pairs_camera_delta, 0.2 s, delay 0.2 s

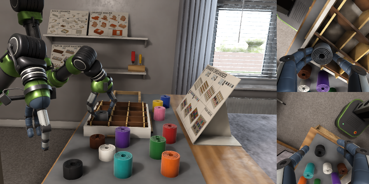R -260 120 634, -4 97 24, -61 -22 77, 73, tips 0 -45 146, 12 44 146, -12 44 146. L -150 84 993, -4 97 24, 85 -9 51, 47, tips 0 31 145, 12 -33 146, -12 -33 147. Base. Camera 415, 4 -97 -24

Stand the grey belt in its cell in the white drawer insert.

R: position x=+0 y=+0 z=+0 grip=+1 thumb thumb_x=+0 thumb_y=+0 thumb_z=+0 index index_x=+0 index_y=+1 index_z=+0 middle middle_x=+0 middle_y=+1 middle_z=+0 | L: position x=-1 y=+6 z=+1 rotation rx=+0.0 ry=+0.0 rz=-0.1 grip=-15 thumb thumb_x=+0 thumb_y=-22 thumb_z=-6 index index_x=+0 index_y=+19 index_z=-4 middle middle_x=+0 middle_y=+20 middle_z=-5 | base forward=+0 left=+0 turn_left=+0.0
